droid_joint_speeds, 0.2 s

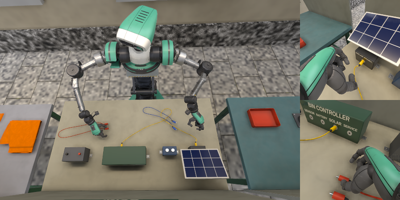R joints 84 71 -100 89 120 -30 -5, 544 -293 19, -8 46 -88, 98 17 0, 35, tips 16 12 122, 15 80 122, 6 44 64, -10 42 58, -21 41 52. L joints 51 69 -40 111 39 -79 103, 568 372 161, 41 -23 -88, -50 -87 0, 16, tips 17 -25 106, 17 -69 108, 6 -44 74, -10 -41 66, -22 -39 60. Torso joints 265. Base. Camera 860 96 1211, -44 -2 -90, 1 100 -3

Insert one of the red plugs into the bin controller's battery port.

[-0.06, -0.04, 0.01, -0.04, 0.03, 0.04, -0.05, 0.63, 0.000, 0.000, 0.000, 0.000, 0.000, 0.000, 0.000, 0.000, 0.000, 0.000, 0.000, 0.000, 0.000, -0.004, 0.005, 0.01, -0.01, 0.00, -0.02, 0.00, 0.00, -0.01, 0.83, 0.000, 0.000, 0.000, 0.000, 0.000, 0.000, 0.000, 0.000, 0.000, 0.000, 0.000, 0.000, 0.000, 0.000, 0.000, 0.000, 0.000, 0.000, 0.00]
